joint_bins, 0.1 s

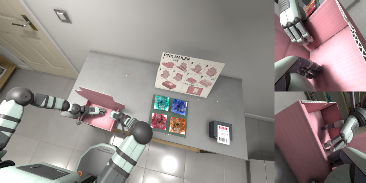R joints 97 22 17 96 -23 1 -114, 467 -111 838, 30 3 -95, 4 100 4, 18, tips 13 25 103, 18 56 105, 4 55 105, -10 54 103. L joints 93 8 21 92 -15 11 -76, 449 29 814, 2 -2 -100, -43 90 -2, 77, tips 13 5 104, 17 -84 105, 4 -85 105, -11 -85 102. Torso joints 831. Base. Camera 290 -317 1819, 38 10 -92, 25 -97 0

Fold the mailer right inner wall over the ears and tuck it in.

128 128 128 128 128 128 128 7 128 129 127 128 127 127 128 127 128 128 128 128 128 128 128 128 128 128 128 235 128 128 128 128 128 128 128 128 127 128 128 128 128 128 128 128
